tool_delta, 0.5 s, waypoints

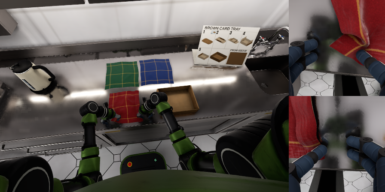R 9 854 314, 0 100 0, 97 0 25, 30, tips 0 -24 146, 12 23 147, -12 23 147. L -219 856 282, 0 100 0, 98 0 18, 60, tips 0 39 145, 12 -37 147, -12 -38 146. Base. Camera 873, 0 88 48, 100 0 0

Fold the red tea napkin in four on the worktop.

R501521479500500500499t500500500i500500500m500500500 L500500502500500500501t500500500i500499500m500500500 B500500500
